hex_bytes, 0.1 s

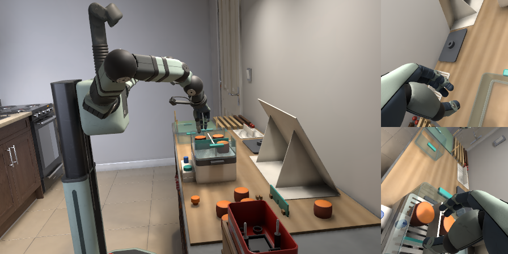R 27 270 1101, 3 100 -1, 32 0 95, 49, tips 13 8 105, 20 70 105, 5 70 105, -9 33 53. L 12 245 1594, 0 100 0, -91 0 41, 16, tips 13 -25 104, 20 -54 105, 5 -53 105, -8 -34 55. Base. Camera 462, -1 23 97, 100 6 0

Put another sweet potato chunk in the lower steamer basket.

76B7067F27F880C8A56348008008008008008008008008008007FB80C8087FF7FD800800800CBE800800800800800800800800800800800800800800800
